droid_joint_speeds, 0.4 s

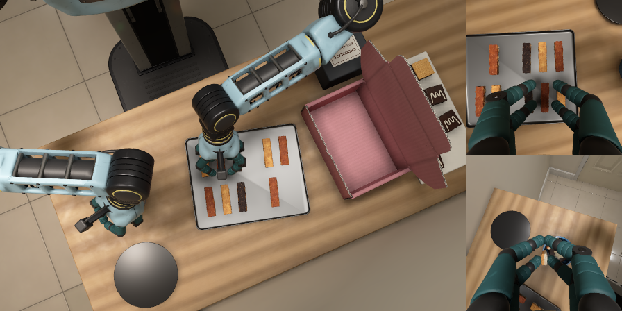R joints 82 35 -83 102 -116 112 42, 492 -198 169, 15 -42 -90, -94 -34 0, 0, tips 19 -6 130, 19 7 130, -19 11 131, -19 -11 131. L joints 68 31 -86 111 -128 81 -26, 460 39 76, 32 -10 -94, -28 -96 0, 24, tips 19 20 131, 19 -20 131, -19 -20 131, -19 20 131. Torso joints 749. Base. Camera 572 14 1060, -12 6 -99, 36 93 1

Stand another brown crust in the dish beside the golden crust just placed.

[0.00, 0.00, -0.03, 0.01, 0.00, -0.03, 0.02, 1.00, 0.000, 0.000, 0.000, 0.000, 0.000, 0.000, 0.000, 0.000, 0.000, 0.000, 0.000, 0.000, -0.04, -0.01, -0.03, -0.03, -0.05, -0.04, 0.01, 0.78, 0.000, 0.000, 0.000, 0.000, 0.000, 0.000, 0.000, 0.000, 0.000, 0.000, 0.000, 0.000, 0.004, 0.000, 0.000, 0.000]
